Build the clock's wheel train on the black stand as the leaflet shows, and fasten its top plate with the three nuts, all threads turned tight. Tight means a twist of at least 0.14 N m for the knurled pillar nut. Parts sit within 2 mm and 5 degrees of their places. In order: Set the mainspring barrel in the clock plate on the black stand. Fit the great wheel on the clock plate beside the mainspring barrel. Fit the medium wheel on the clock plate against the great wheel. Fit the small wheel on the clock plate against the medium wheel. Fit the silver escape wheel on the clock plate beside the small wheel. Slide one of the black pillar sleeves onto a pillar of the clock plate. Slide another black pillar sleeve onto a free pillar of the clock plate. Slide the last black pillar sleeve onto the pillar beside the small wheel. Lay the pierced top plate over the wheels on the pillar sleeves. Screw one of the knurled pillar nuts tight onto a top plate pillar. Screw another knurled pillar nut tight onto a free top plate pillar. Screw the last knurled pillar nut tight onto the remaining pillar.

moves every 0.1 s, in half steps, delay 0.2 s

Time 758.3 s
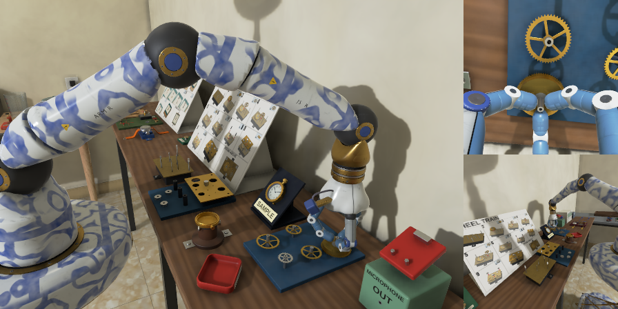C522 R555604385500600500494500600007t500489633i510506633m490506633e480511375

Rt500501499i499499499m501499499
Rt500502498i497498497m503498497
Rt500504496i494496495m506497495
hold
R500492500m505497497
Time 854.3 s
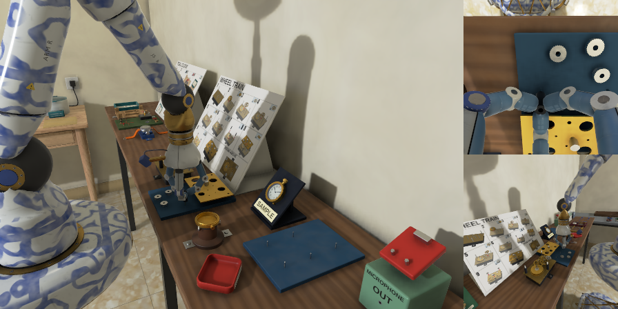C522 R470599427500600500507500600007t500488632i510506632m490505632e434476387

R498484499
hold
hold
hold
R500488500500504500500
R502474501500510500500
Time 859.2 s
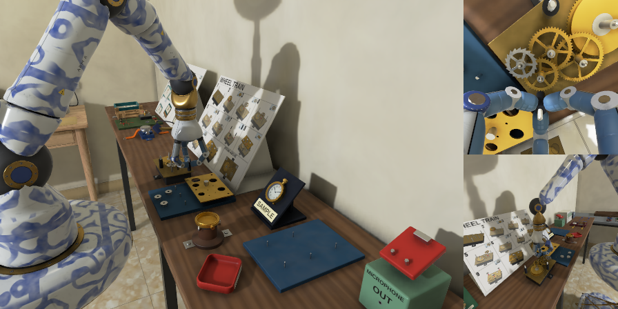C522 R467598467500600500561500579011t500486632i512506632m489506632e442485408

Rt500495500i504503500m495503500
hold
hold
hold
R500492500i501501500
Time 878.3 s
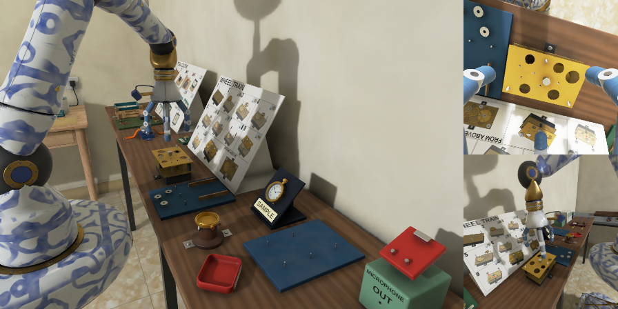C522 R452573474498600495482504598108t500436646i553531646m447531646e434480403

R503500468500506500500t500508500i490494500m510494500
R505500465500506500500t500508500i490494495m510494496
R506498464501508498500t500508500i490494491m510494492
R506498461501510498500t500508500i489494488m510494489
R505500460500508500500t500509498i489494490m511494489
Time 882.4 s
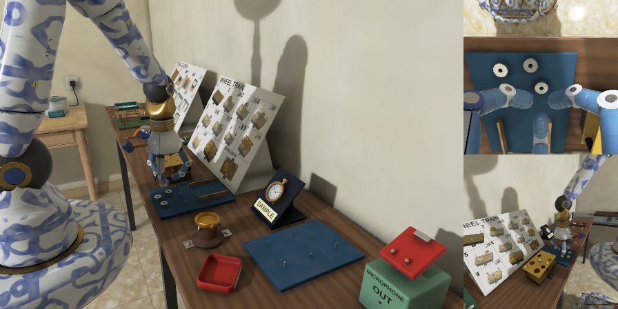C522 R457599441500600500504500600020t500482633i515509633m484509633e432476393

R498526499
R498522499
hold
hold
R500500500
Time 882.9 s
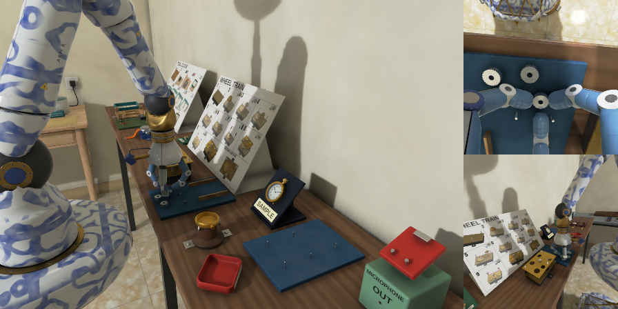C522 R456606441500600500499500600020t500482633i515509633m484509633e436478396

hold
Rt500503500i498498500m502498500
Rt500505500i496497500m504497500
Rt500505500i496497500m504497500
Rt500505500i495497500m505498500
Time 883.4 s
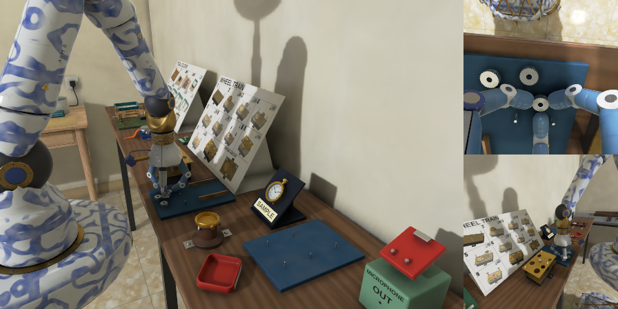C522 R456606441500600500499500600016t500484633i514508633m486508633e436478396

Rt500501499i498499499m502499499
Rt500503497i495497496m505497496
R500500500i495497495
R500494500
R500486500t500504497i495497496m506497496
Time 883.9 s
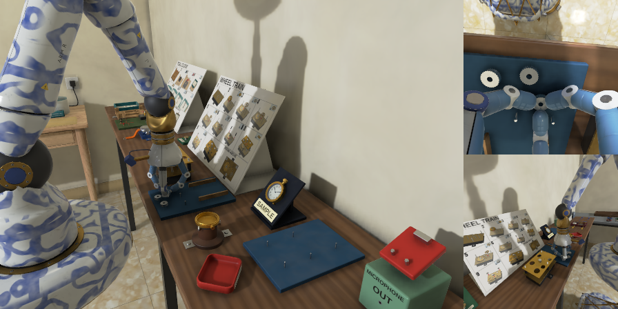C522 R456606441500600500499500600013t500485633i513507633m487507633e436478396

R500480500
R500476500
R500474500
R500476500
R500484500
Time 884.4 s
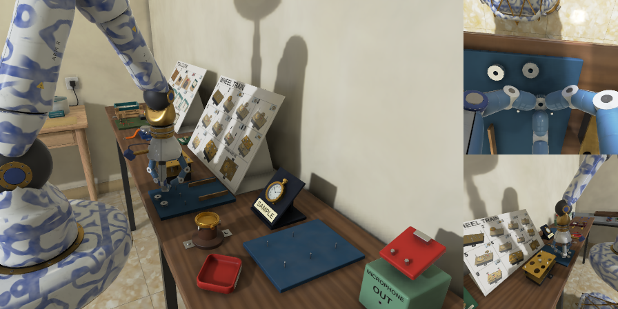C522 R456601441500600500499500600013t500486633i513507633m487507633e433476393

hold
hold
hold
R500492500500492500500
R500484500500484500500
R502470501500468500500
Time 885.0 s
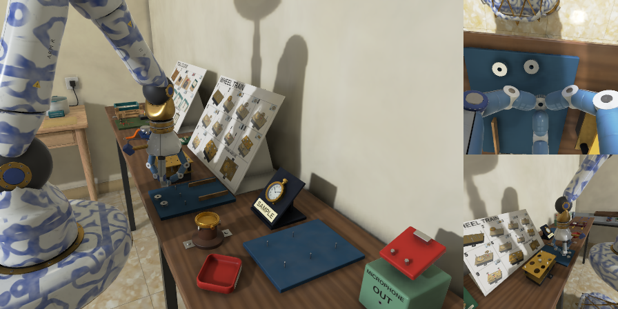C522 R456598441500600500496500600013t500486633i513507633m487507633e431475392

R501460506500454500500
R499460514500444500500
R498466524499440502500
R498478537499438502500
R499488546500438500500
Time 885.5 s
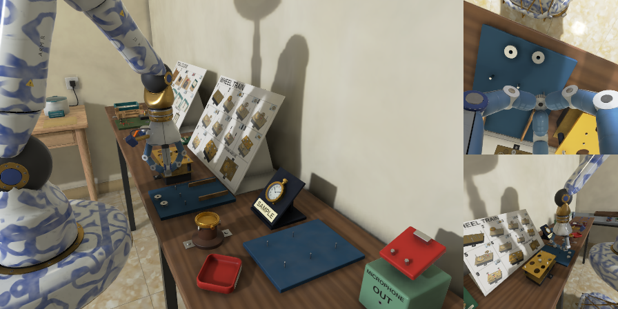C522 R456590443501600500460500591013t500486633i513507633m487507633e427474388

R500494554500436500500
R499498558500436500500
R497500560502438501500
R497500560502438501500
R497500560500438500500
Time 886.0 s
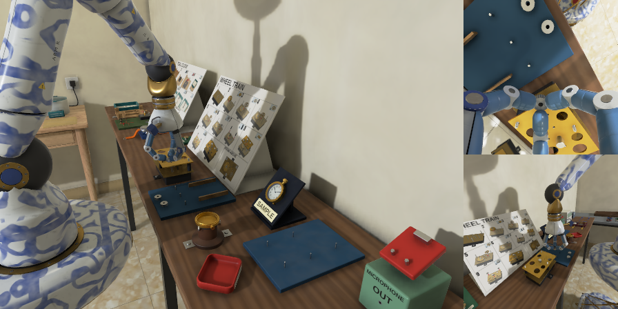C522 R455587458500600500412500547013t500486633i513507633m487507633e436478395

R497500560500438500500
R497500560503438500500e538530529
R497498560503438500500
R497498560500438500500
R495500560500438500500
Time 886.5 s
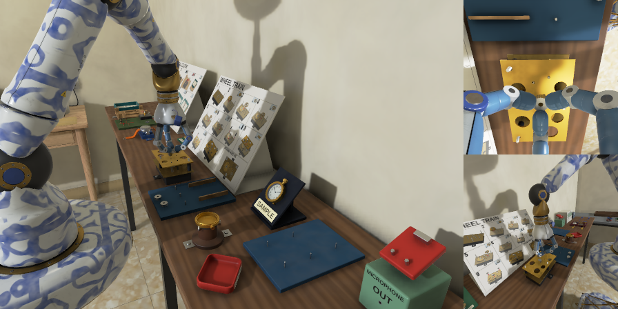C522 R455587473500600500400500496013t500486633i513507633m487507633e446486404

R497502560503438500500
R497500560503438500500
R498500553500444500500
R497502544500454500500
R497506529503470500500
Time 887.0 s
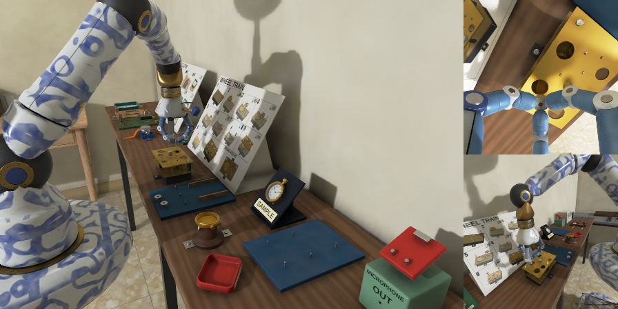C522 R454587490500600499420499441013t500486633i513507633m487507633e453496415

R499508514503486500500
hold
hold
hold
R500500500
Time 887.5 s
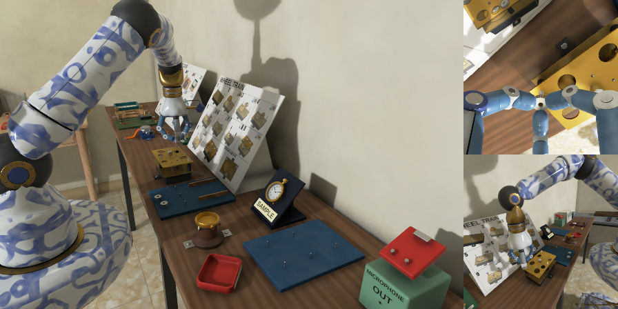C522 R453589495500600500432500426013t500486633i513507633m487507633e454499418

hold
R500502500t500503498i495498497m506496495
R500504497
R500506497500498500500
R501506498
R500508500
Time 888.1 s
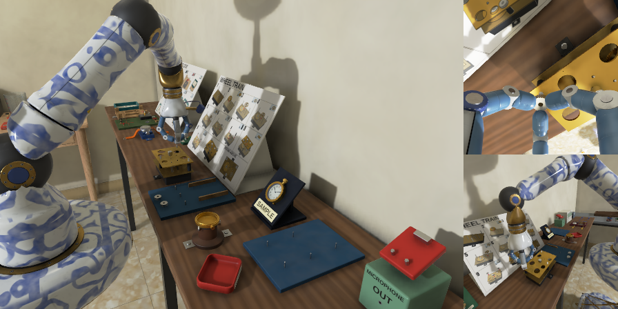C522 R453590495500600500433500426013t500485633i513507633m487507633e454500418

R500508500t500502498i496499498m504497496
R500506500
Rt500502499m504497497
hold
hold
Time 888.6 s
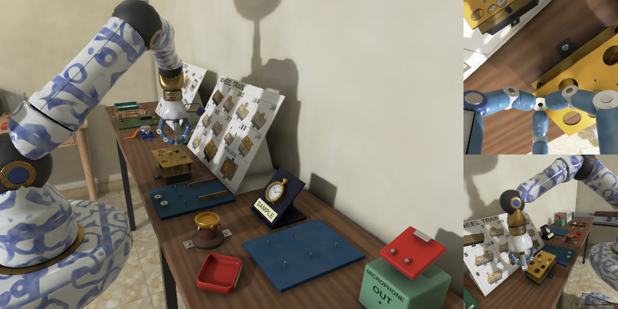C522 R453591495500600500433500426013t500485632i512507633m487506632e455500418

R500502500t500503498i496498497m506498496
R499504502
hold
R499502502500508500500t500504498i495497497m505498498
R500502500500546500500m505497497
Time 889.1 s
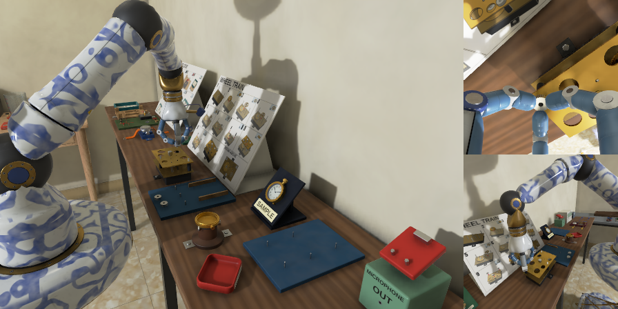C522 R453592495500600500433500426013t500486632i513507632m487507632e455501418

R500500500500588500500i493497496
R500500500501610498500t500504497i492496495m506496496
R500502500501614498500m506495496
R500500500500614500500t500505497
R500500500500614500500
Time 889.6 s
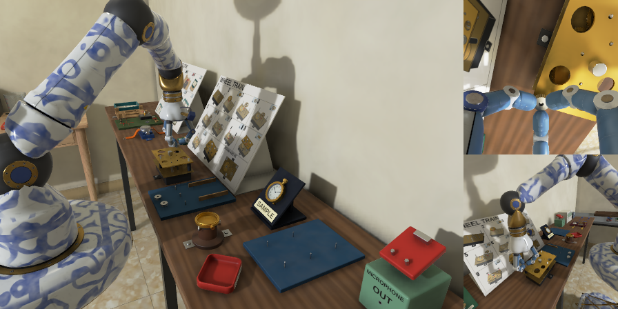C522 R453592495500600500400500505013t500485632i513507633m487507632e449497420

R500500500500614500500
R499500502500614500500
R499500502500612500500
R500500500500612500500
R500500500500614500500
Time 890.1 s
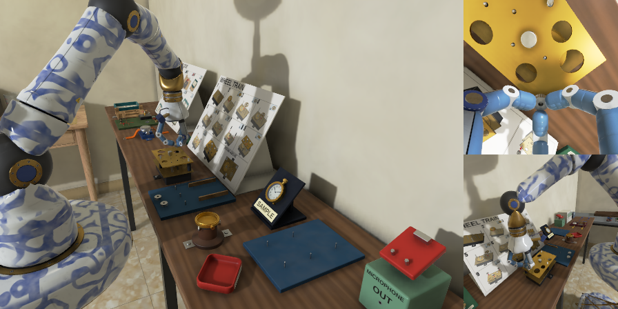C522 R453592495500600500447500585013t500485633i513507633m487507632e441494422

R499500502500614500500
R499500502500614500500
R499500502501614498500
R499500502500612497500
R499500502500612500500
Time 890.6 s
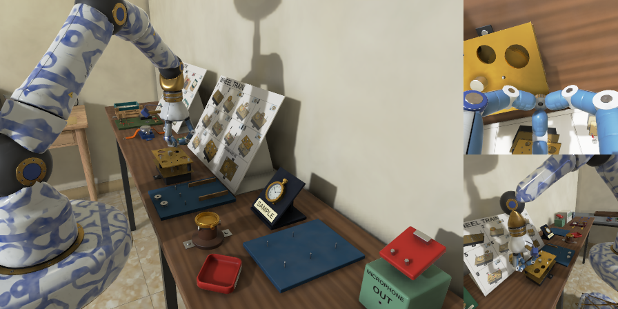C522 R453592495500600500559500581013t500485633i512507633m487506632e434493425

R499500502500614500500
R499500502500614500500
R499500502501614498500
R499500502501614498500
R499500502500614500500m508496495
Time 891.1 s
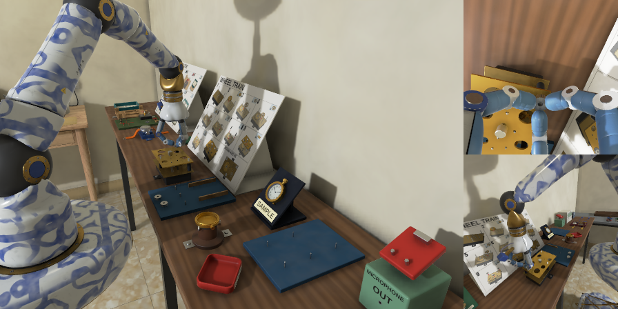C522 R453592495500600500600500497013t500485633i512507633m486506633e427492427

R499500502500612500500
R499500502498612499500
R499500502498614499500
R499500502500614500500
R499500502501612498500
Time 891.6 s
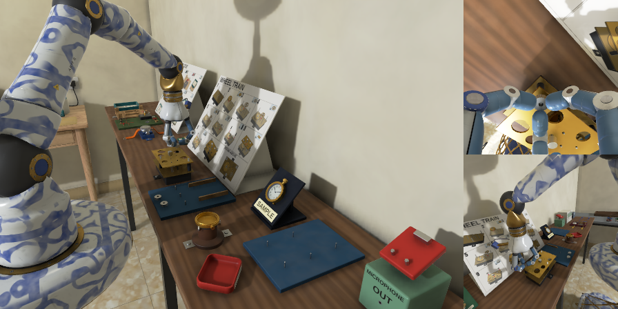C522 R453592495500600500544500410013t500486633i512508633m487507633e420493430

R499500502500614497500
R497500500498606499500e466512516
R499500502500566500500
hold
R500500500500502500500
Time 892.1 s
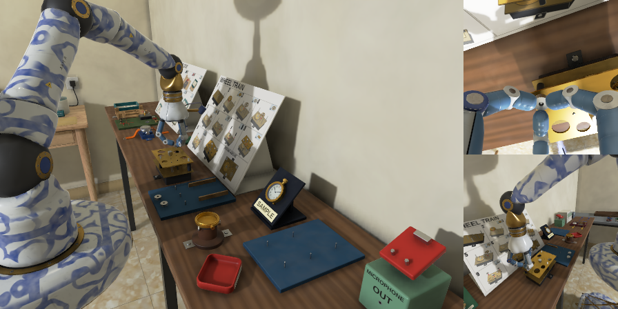C522 R453592495500600500455500411013t500486633i513507633m488507633e413495433

hold
Rt500503498i493497496m505496496
R500500503t500501500i498499499m502499499e492504506
R500500503500490500500t500499500i501500500m499500500e488508508
R500502503500450500500t500498500i501501500m499501500e499504504
R502502501500408500500t500497500i502500500m498501500
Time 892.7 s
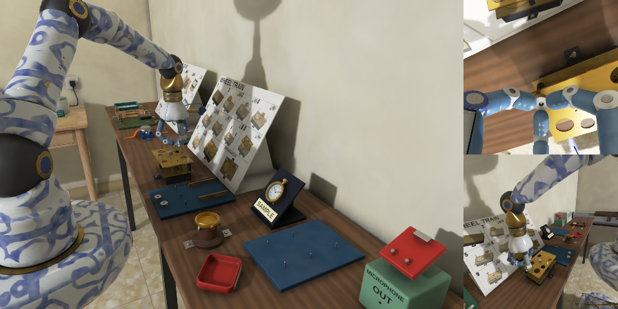C522 R453592495500600500454500411013t500486633i513508633m488508633e412496434

R501502498500388500500t500497500i502501500m497502500
R501502498500386500500t500495500i505502500m495503500
R500500500499386502500i503502499m495503500
R500498500499386502500t500497500m497501500
R500498500500386500500
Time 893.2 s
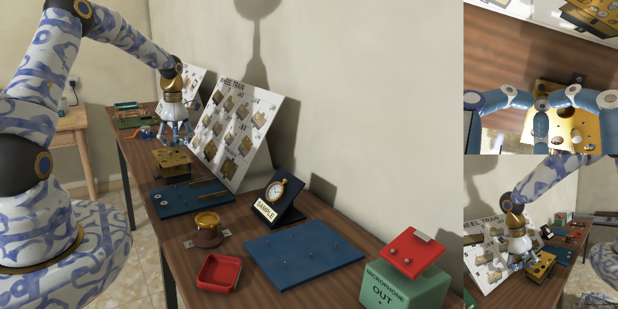C522 R454593496500600500540500409022t500481633i517510633m484510633e418494432

R501500498502388501500
R498500499502388501500
R498500499500386500500
R500500500500386500500
R500500500499388502500
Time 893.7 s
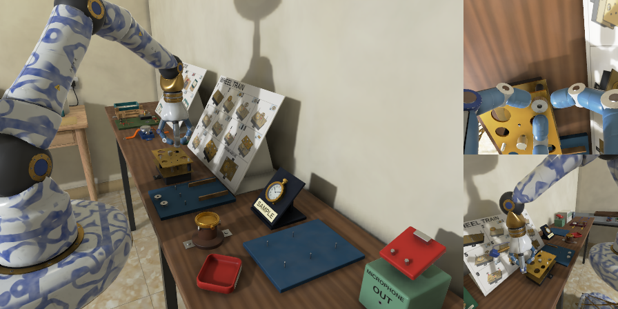C522 R453592495500600500600500492026t500479633i518510633m481510633e424493428

R501498498499388502500
R501500498499386502500
R500500500500386500500
R500500500500388500500
R500500500499388502500
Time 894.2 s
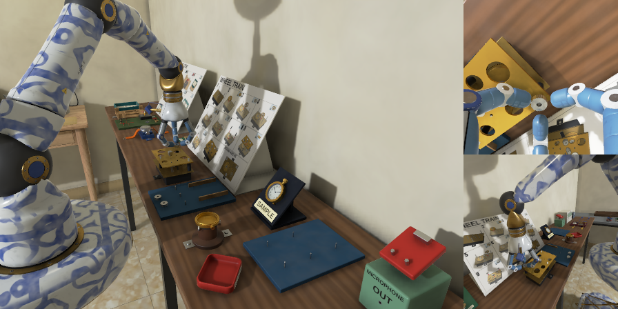C522 R453592495500600500554500584026t500479633i518510633m481510633e432493426

R500500500499388502500
R500500500500386500500
R498498499500386500500
R498498499499388502500
R500500500499388502500
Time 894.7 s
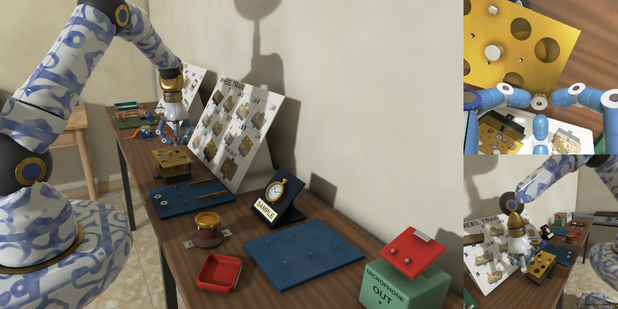C522 R453592495500600500452500588026t500479633i518511633m481510633e439494423

R500500500500386500500
R501500498500386500500
R501500498499388502500
R500500500499388502500
R500500500500386500500
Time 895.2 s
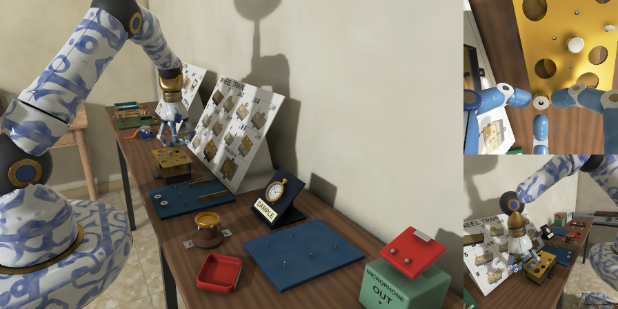C522 R453592495500600500401500489026t500479633i518511633m481510633e446496421

R500500500502394501500
R500500500500436500500
R500500500500478500500
hold
hold
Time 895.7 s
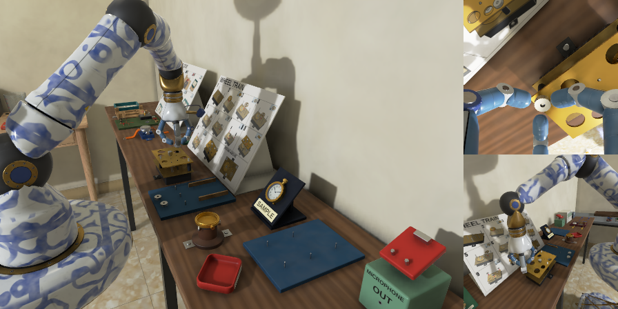C522 R453592495500600500433500426026t500479633i518511633m481510633e451499420

Rt500504500i498499500m503499500
Rt500506500i496498500m505498500
hold
Rt500504500i496497500m504497500
Rt500504500i496497500m504497500
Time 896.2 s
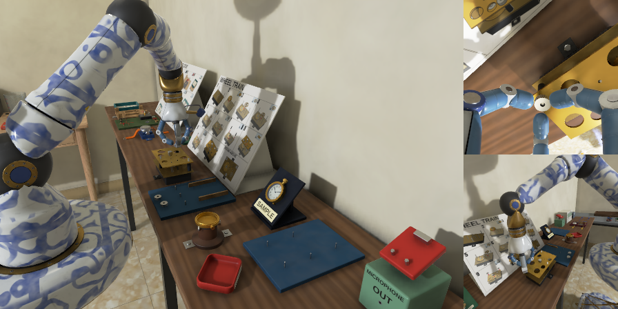C522 R453592495500600500433500426018t500485633i515509633m485509633e451499419

Rt500504500i498499500m504497500
Rt500502500i500500499m502499500
Rt500501498i497498497m503498497
R500502500500508500500t500502497i494497496m505497496
R500502497500548500500
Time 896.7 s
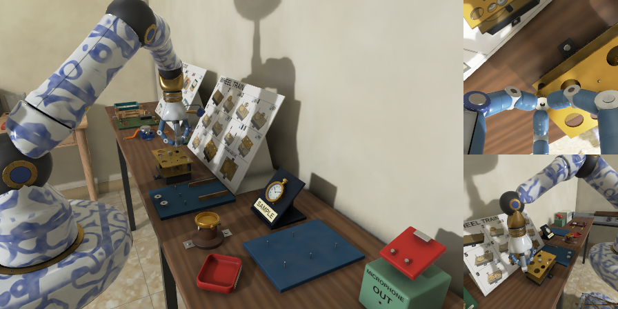C522 R453592495500600500433500426013t500487633i514508633m488507633e451499419

R501502498500590500500
R500502500500610500500t500503498m506498496
R500500500500614500500t500504498i493497497m506497496
R500500500500614500500t500505497i492497496m507497495
R500500500501614498500
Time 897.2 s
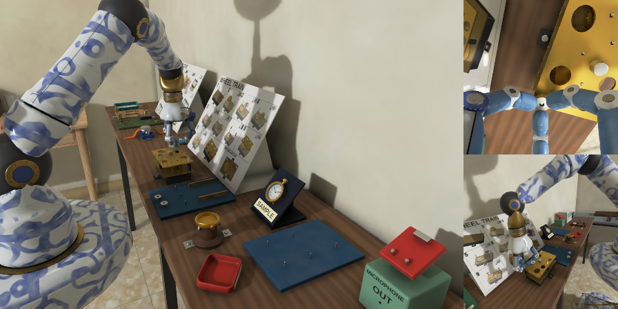C522 R453592495500600500400500495013t500486632i514507632m488507632e446496421

R500502500500612497500
R499500502500612500500
R499500502500614500500
R499500502500614500500
R499500502500614500500
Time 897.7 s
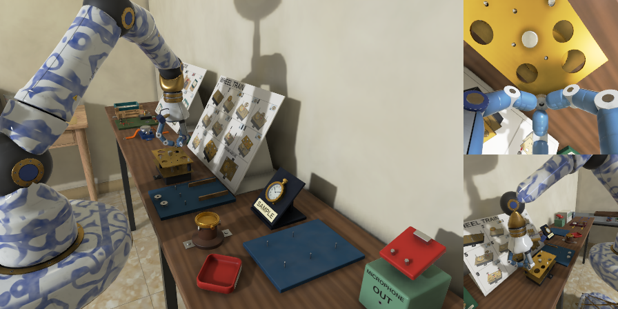C522 R454592495500600500448500585013t500486632i514507632m488507632e439494423

R499500502501614498500
R497500503501612498500
R499500504500612500500
R499500504500614500500
R500500503501614498500
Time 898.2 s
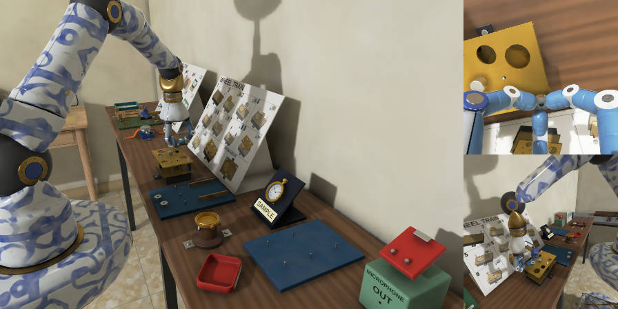C522 R453592495500600500559500581013t500486632i514507632m487506632e432493426

R500500503501614498500
R500500503500614500500e467504515
R500500503500612500500
R502500504498612499500
R502500504498614499500
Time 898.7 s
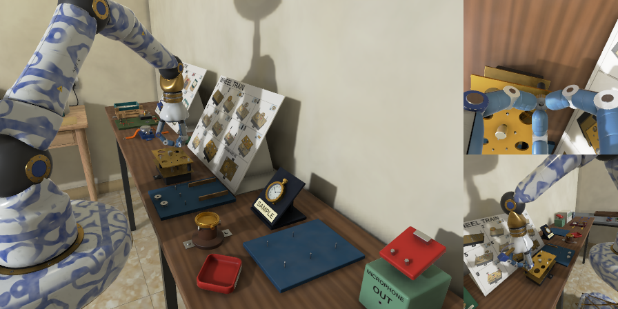C522 R453593495499600500600501497013t500486632i513507632m487506632e424493429

R500500503500614497500
R502500501501612498500
R502500501501612498500
R502500501498614499500
R502500501498614499500
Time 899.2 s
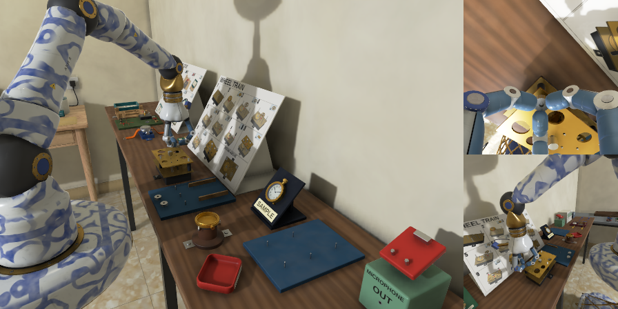C522 R453593495500600500535500406012t500487632i513507632m487507633e417494432

R502500501500612500500
R502500501500604500500
R500500500498566499500
R500500500498524499500
hold
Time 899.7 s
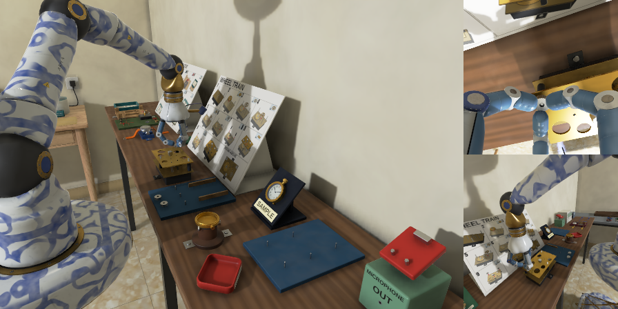C522 R454593495500600500454500411012t500487632i513508633m487507633e411497435

Rt500503498i496497497m506497496
Rt500502498i497498498m505498497
Rt500501499i499499499m502499499
R498500499500490500500t500499500i501500500m499500500
R498500499500450500500t500498500i501501500m499501500
R500502500500410500500t500498500i502501500m498502500
R501502498502390501500t500497500i503502500m497502500
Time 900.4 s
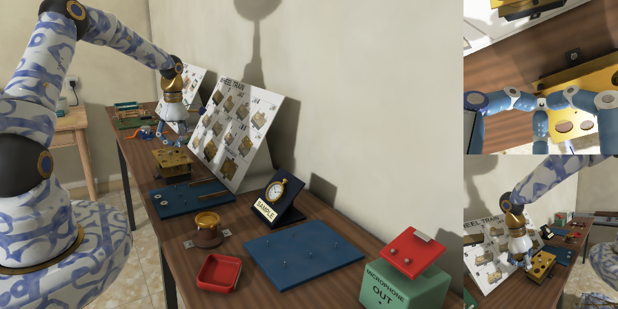C522 R453593495500600500469500405014t500486632i514508633m487507632e412496434

R501500498502386501500t500494500i505503500m495503500
R500498500500386500500i503502500m496502500
R500500500500386500500
R500500500500388500500
R501498498502388501500
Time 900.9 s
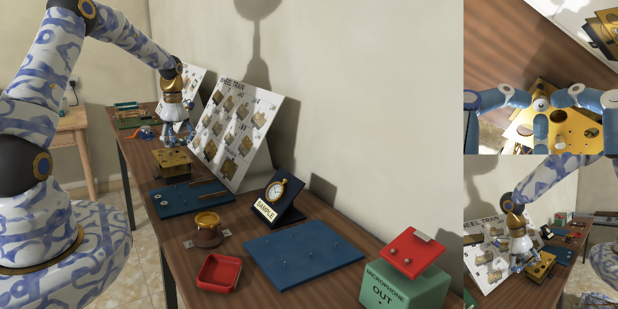C522 R453593495500600500568500427025t500480632i518511633m482510632e419494431

R500498500500386503500
R500500500499386502500
R500500500500388500500
R498500499500388500500
R501500498500388500500
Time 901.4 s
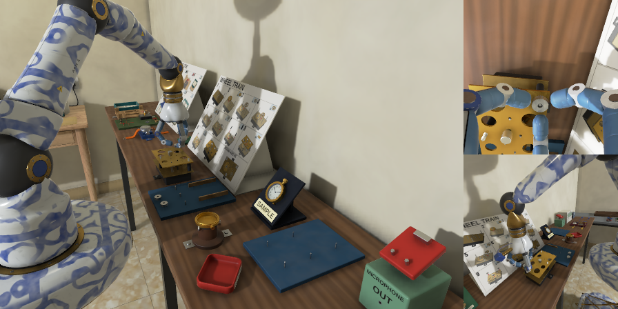C522 R453593495500600500597500524025t500479632i518511633m482510633e426493428

R500500500499388502500
R500498500499386502500
R500498500500386500500
R501500498500388500500
R500500500499388502500
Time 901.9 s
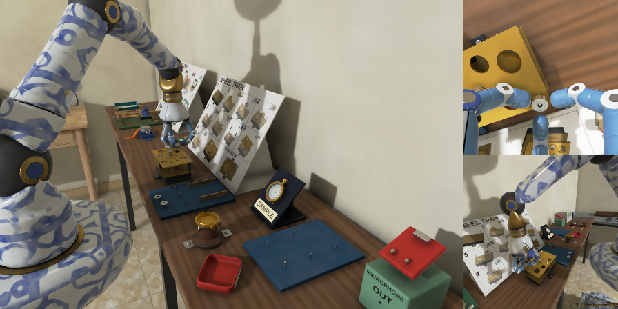C522 R453593495500600500525500597025t500479632i518511633m482510633e433493425

R500500500499386502500
R500500500499386502500
R498500499500386500500
R500500500500388500500
R500500500499388502500
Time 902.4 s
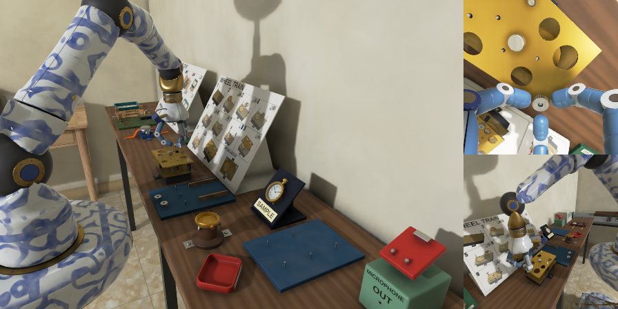C522 R453593495500600500420500560025t500479632i518511633m482510633e440494423

R500500500499386502500
R501500498500386500500
R498500499500388500500
R500500500499388502500
R500500500499394502500
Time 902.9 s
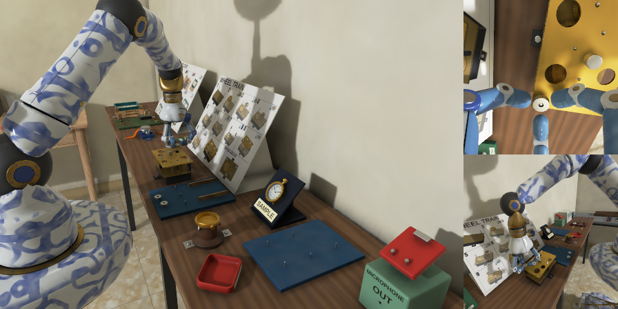C522 R453593495500600500405500468025t500479632i518511633m482510633e448497420

R500500500502434501500
R498498499502478501500
hold
hold
Rt500503500i498498500m502499500
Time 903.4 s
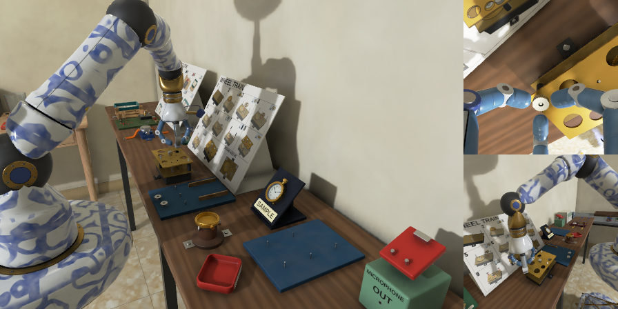C522 R453593495500600500433500426025t500479632i518511633m482510633e452499419

Rt500505500i496497500m504498500
hold
Rt500504500i496498500m504498500
Rt500503500i496498500m504497500
Rt500503500i496498500m504497500
R500500500t500498500i500500499m504497500
Rt500500499i498499499m501500500
